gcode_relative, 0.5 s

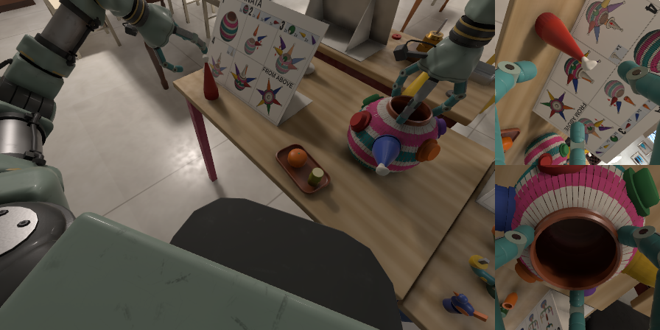R 593 -205 176, 0 0 -100, 91 -42 0, 89, tips 0 -55 146, 45 25 147, -45 25 147. L 603 392 194, 58 -28 -77, 74 58 35, 91, tips 0 53 147, 46 -27 146, -46 -27 147. Base. Head 20 56. Camera 93 26 510, 52 19 -83, 34 -94 0

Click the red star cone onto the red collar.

T1 G91 G1 X0.0 Y0.0 Z0.0 A0.0 B0.0 C0.0 S74.5
T2 G91 G1 X4.4 Y1.4 Z-11.1 A-0.2 B0.1 C0.9 S91.0
